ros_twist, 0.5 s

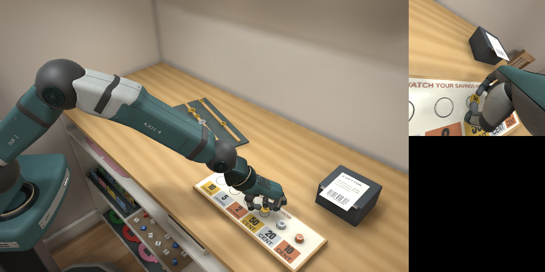R 729 -13 25, 0 0 -100, 100 -4 0, 9, tips 18 30 107, 18 63 108, 6 45 63. Camera 605 -563 694, -3 80 -60, 100 0 -6

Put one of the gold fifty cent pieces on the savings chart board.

twist: {linear: {x: -0.001, y: -0.003, z: -0.014}, angular: {x: 0.00, y: 0.00, z: 0.00}}
gripper: {position: 0.000}
thumb: {thumb_x: 0.000, thumb_y: 0.000, thumb_z: 0.000}
index: {index_x: 0.000, index_y: 0.000, index_z: 0.000}
middle: {middle_x: 0.000, middle_y: 0.000, middle_z: 0.000}
